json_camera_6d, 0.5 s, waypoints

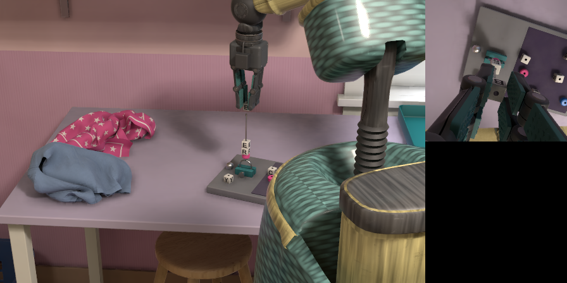R 86 -104 1737, 0 90 43, 92 17 -37, 17. Camera 870, -1 -90 -43
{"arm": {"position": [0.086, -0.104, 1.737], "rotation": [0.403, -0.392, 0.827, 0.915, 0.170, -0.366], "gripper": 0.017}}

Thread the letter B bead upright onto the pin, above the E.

{"arm": {"position": [0.082, -0.093, 1.737], "rotation": [0.401, -0.396, 0.826, 0.916, 0.165, -0.365], "gripper": 0.011}}
